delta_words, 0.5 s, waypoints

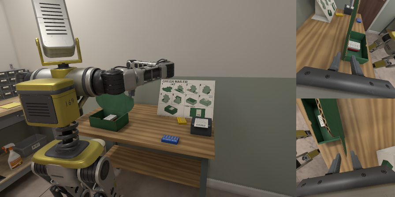R -129 302 1052, -10 99 4, 43 1 90, 30. L -438 324 1197, 73 59 -34, -42 -1 -91, 30. Base. Camera 519, -1 30 95, 100 5 0

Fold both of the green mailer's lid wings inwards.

R left 4 down 45 away 1 tipaway 0 L right 33 down 26 near 15 ccw 1 B500500500
